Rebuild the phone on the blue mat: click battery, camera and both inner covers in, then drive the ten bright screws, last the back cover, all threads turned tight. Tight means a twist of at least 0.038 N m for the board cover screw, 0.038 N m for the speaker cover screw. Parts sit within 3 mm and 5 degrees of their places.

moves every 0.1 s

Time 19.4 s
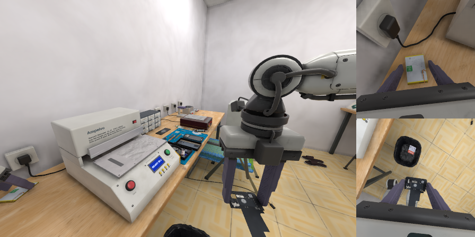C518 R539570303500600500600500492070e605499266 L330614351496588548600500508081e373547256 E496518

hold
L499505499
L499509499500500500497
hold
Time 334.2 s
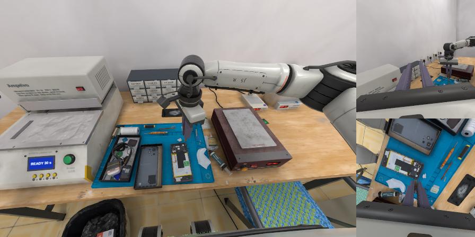C546 R509603322500600500453500588009e582537305 L410535300561499579579500439024e382514176 E495546

R500500500500442500500
R500500500500442500500
R500500500500441500500
R500500500500441499500e499496500
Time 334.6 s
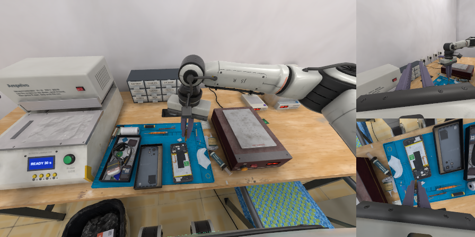C546 R509603322500600500402500519009e582538305 L410535300561499579579500439024e382514176 E495546

R499500500500442499500
R499500500500446500500
R500501500500466500500
R501503499500492500500
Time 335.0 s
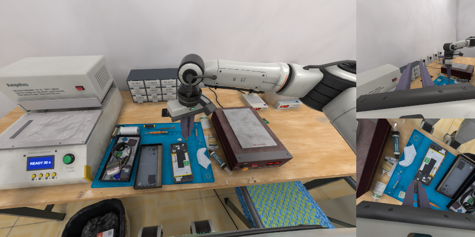C546 R509603322500600500409500459009e582537305 L410534300561499579579500439024e383514176 E495546

R500503499500523500500
R500502499500547500500
R501502500500557500500
R501502500500559500500
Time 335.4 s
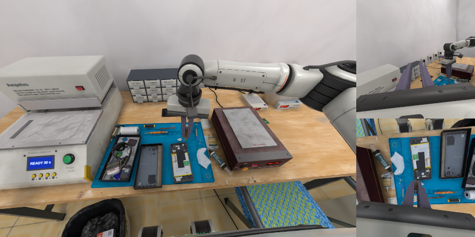C546 R509603322500600501401500514009e582537305 L410534300561499579579500439024e383514176 E495546

R501502500499560500500
R501502500499560500500
R500502499500560500500
R500502499500560500500
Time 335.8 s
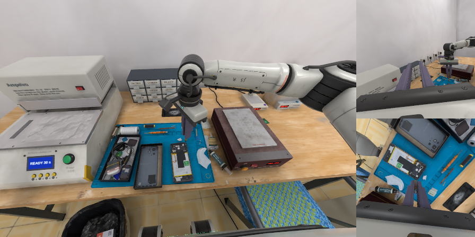C546 R509603322500600500459500591009e582537305 L410534300561499579579500439024e383514176 E495546

R500502499500559500500e500498500
R501502500500559500500
R500502500500560500500
R500502500500560500500
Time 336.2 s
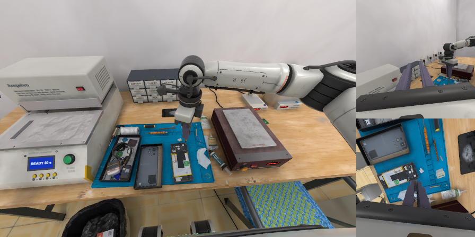C546 R509604322500600500545500589009e582537305 L410535300561499579579500439024e382514176 E495546

R500502500500559500500
R500502499500559500500e500497500
R500502500500559500500
R500502500500559500500
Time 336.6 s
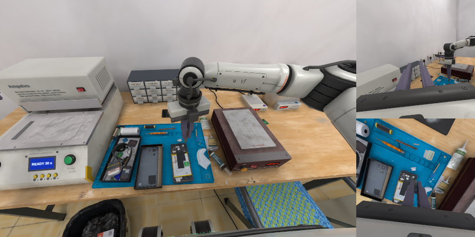C546 R509605322500600500598500521009e582537305 L410536300561499579579500439024e382514176 E495546

R500502500500559500500
R500502500500559500500
R500502500500559500500e498495500
R500502500500559500500
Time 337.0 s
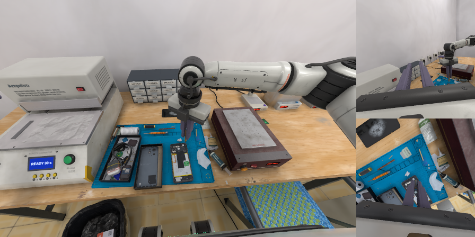C546 R509604322500600500584500446009e582535305 L410535300561499579579500439024e382514176 E495546

R500502500500559500500
R500502500499555500500
R500502500499534500500
R500502500500512500500
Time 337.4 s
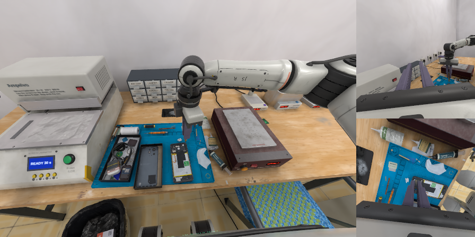C546 R509604322500600500527500404009e582534305 L410535300561499579579500439024e382514176 E495546

hold
hold
R500500500
R499498501499496500500
R499498501500475500500
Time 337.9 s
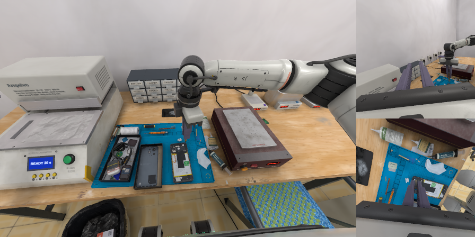C546 R509604322500600500526500403009e582534305 L410535300561499579579500439024e382514176 E495546

R500499500500453500500
R501500499500444500500
R501500500500442500500
R500500500500442500500
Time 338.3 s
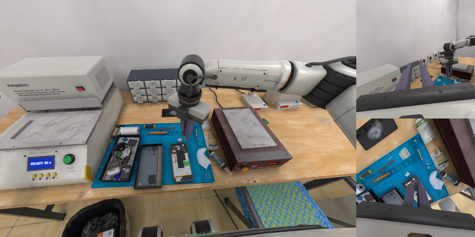C546 R509603322500600500587500452009e582535305 L410535300561499579579500439024e382514176 E495546

R500500500500442500500
R500500500500441500500
R500500500500441500500
R500500500500442500500e500500500
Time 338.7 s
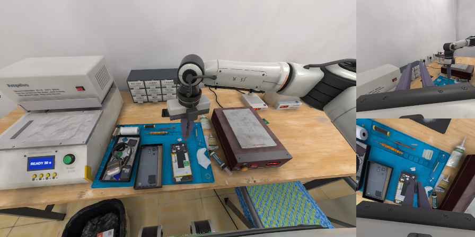C546 R509603322500600500593500538009e582537305 L410535300561499579579500439024e382514176 E495546

R501500501500442500500
R501500501500441501500
R500500500500442501500
R500500500500442500500
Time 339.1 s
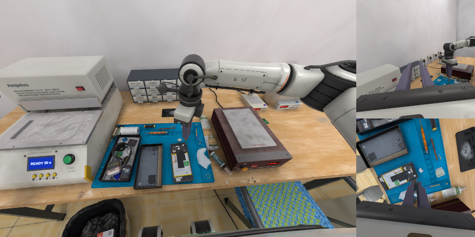C546 R509603322500600500529500596009e582537305 L410535300561499579579500439024e382514176 E495546

R500500500500441500500
R500500501500441500500e500499500
R500500501500442500500
R500500500500442500500
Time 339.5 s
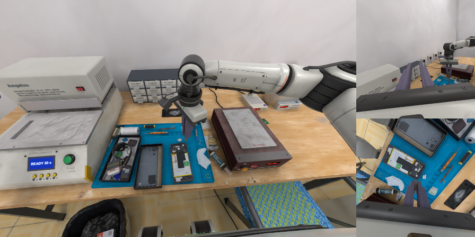C546 R509603322500600500444500583009e582538305 L410535300561499579579500439024e382514176 E495546

R500501500500442500500
R500500500500442500500
R499500500500441500500
R499500500501441500500
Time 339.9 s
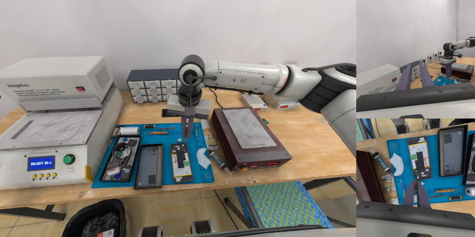C546 R509603322500600500400500508009e582539305 L410535300561499579579500439024e382514176 E495546

R500500500501446500500
R500501499500467500500
R500503499500492499500
R501503500500523500500
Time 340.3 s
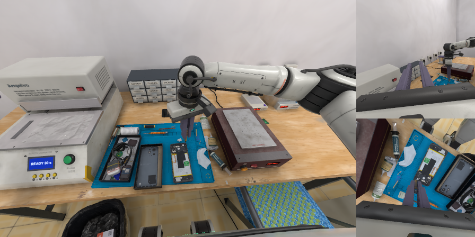C546 R509604322500600500409500460009e582539305 L410535300561499579579500439024e382514176 E495546

R501502500500547500500e500498500
R501502500500557500500
R501502500500559500500
R501502500500559500500
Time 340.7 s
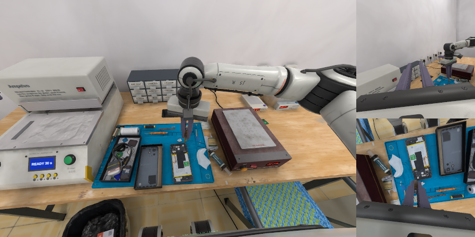C546 R509604322500600500403500525009e582539305 L410536300561499579579500439024e382514176 E495546

R501502500500559500500
R501502500500560500500e499498500
R501502500500560500500
R501502500500559500500
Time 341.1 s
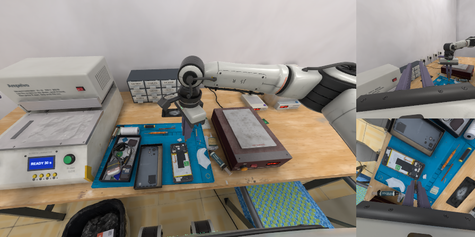C546 R509604322500600500469500595009e582538305 L410535300561499579579500439024e382514176 E495546

R500502500500559500500
R500502500500559500500
R500502500500559500500e500498500
R500502499500560500500
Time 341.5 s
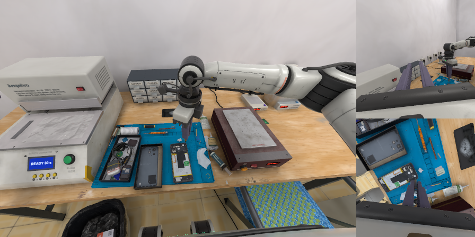C546 R509604322500600500544500590009e582538305 L410535300561499579579500439024e382514176 E495546

R500502499500560500500
R500502499500559500500
R500502500500559500500e500498500
R500502500500559500500
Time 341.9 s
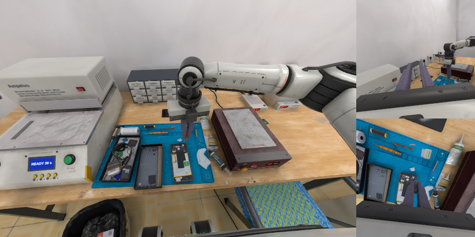C546 R509604322500600500599500510009e582538305 L410536300561499579579500439024e382514176 E495546

R500502500500559500500
R500502500500559500500
R500502500500560501500e502496499
R500502500500560501500
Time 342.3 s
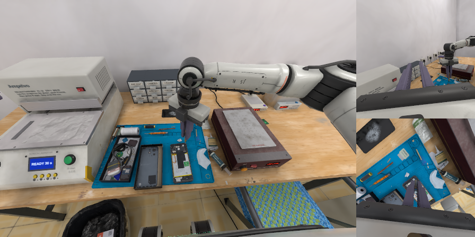C546 R509604322500600501571501429009e582536305 L410535300561499579579500439024e382514176 E495546

R500502500499555500500
R500502500499534500500
R500502500499513500500
hold
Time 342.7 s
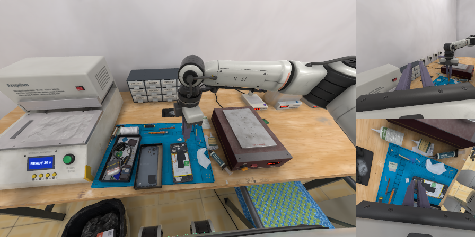C546 R509603322500600500525500403009e582535305 L410535300561499579579500439024e382514176 E495546

hold
R500500499
R500498500500496500500
R500498500500475500500
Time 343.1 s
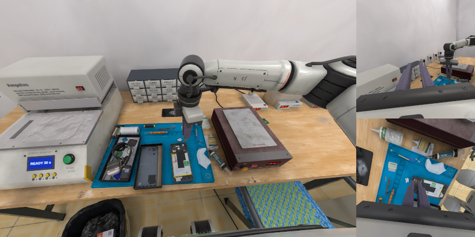C546 R509603322500600500527500404009e582535305 L410535300561499579579500439024e382514176 E495546

R500499500500453500500
R500500500500444500500
R500500500501442500500
R500500500501442500500
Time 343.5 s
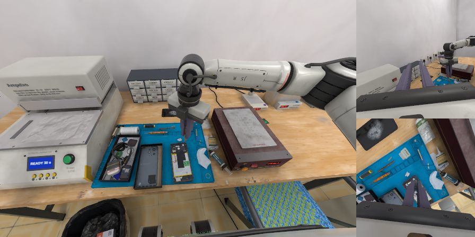C546 R509603322500600500587500451009e582536305 L410535300561499579579500439024e382514176 E495546

R501500500500442500500
R501500500500441500500
R500500500500441500500
R500500500500442500500
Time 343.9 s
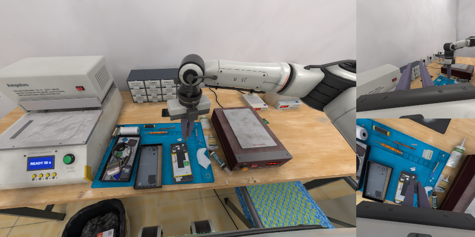C546 R509603322500600500593500538009e582537305 L410535300561499579579500439024e382514176 E495546

R500500501500442500500e500499500
R501500501500442500500
R500500500500442500500
R500500500500441500500
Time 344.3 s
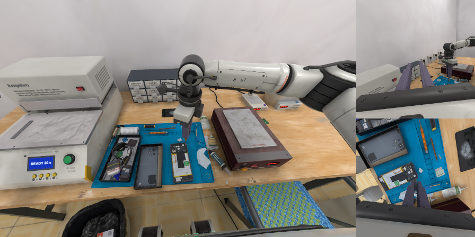C546 R509603322500600500530500595009e582537305 L410535300561499579579500439024e382514176 E495546

R500500500500441500500
R500500500500442500500
R500500500500442500500
R500500501500441500500
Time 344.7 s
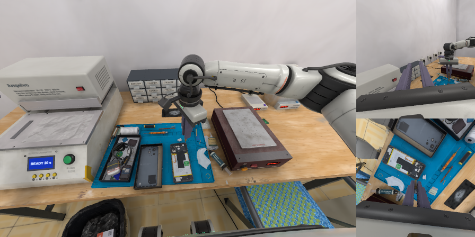C546 R509603322500600500444500583009e582538305 L410535300561499579579500439024e382514176 E495546

R500500501500441500500
R500500500500442500500
R500500500500442499500e500498500
R499500500500442499500
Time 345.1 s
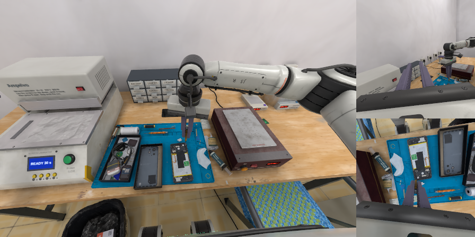C546 R509603322500600500400500509009e582539305 L410535300561499579579500439024e382514176 E495546

R499500500500446500500
R500502499500466500500
R501504499500492500500
R501503499500523500500
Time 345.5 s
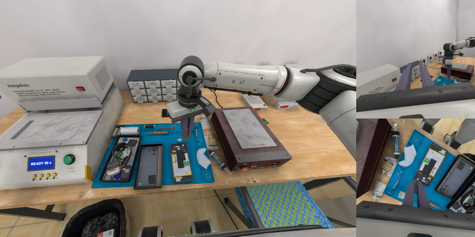C546 R509604322500600500409500459009e582539305 L410535300561499579579500439024e382514176 E495546

R501502500500547500500
R501502500500557500500
R500503500500559500500
R500503500500560500500e500498500
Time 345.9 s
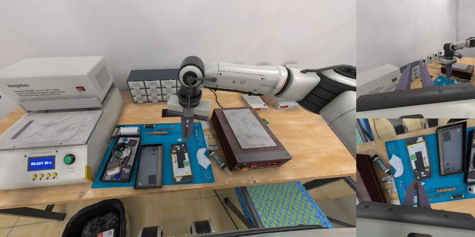C546 R509604322500600500406500535009e582539305 L410535300561499579579500439024e382514176 E495546

R501502500500560500500
R501503500500560500500
R501503499500560500500
R501502499500559500500
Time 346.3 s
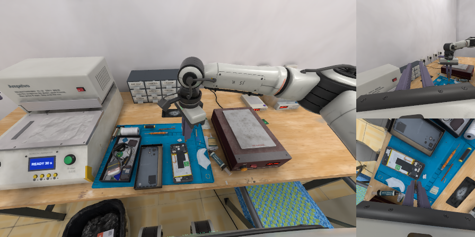C546 R509604322500600500459500591009e582539305 L410536300561499579579500439024e382514176 E495546

R501502499500559500500
R501502500499560500500e501498500 Le501500500
R500502500500560500500
R500502500500560500500
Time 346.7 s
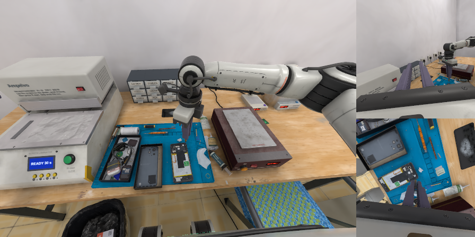C546 R509604322500600500554500584009e582538305 L410535300561499579579500439024e382514176 E495546

R500502499500560500500
R500502499500560500500
R500502499500560500500
R500502500500559500500
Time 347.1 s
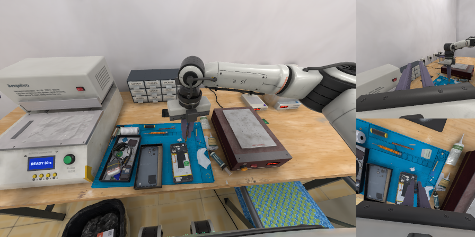C546 R509604322500600500599500510009e582538305 L410535300561499579579500439024e382514176 E495546

R500502500499559500500e499496500
R500502500499560500500
R500502500500560500500
R500502500500560500500
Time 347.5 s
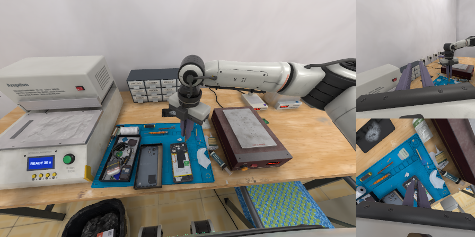C546 R509603322500600500571500430009e582536305 L410535300561499579579500439024e383514176 E495546

R501502500500556500500
R501502500500535500500
R501502500499513500500
hold
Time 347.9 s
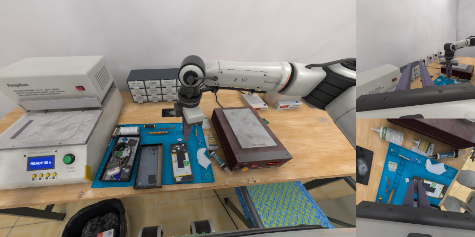C546 R509603322499600500526500403009e582536305 L410535300561499579579500439024e383514176 E495546

hold
R500500500500493499500
R501497500500484499500
R504489504500476500500
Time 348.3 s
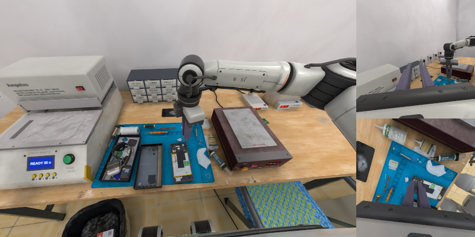C546 R509603322500600500537500407009e582536305 L410535300561499579579500439024e383514176 E495546

R508483509500470500500
R512488514500459500500
R515496517500449500500
R516500519500445500500
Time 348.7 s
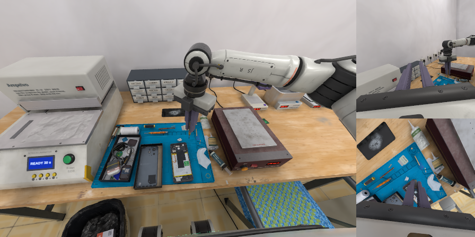C546 R514598327500600500584500445009e585535304 L410535300561499579579500439024e383514176 E495546

R516500519500444500500
R516500519500443500500
R516500519501443500500
R516500519501444501500
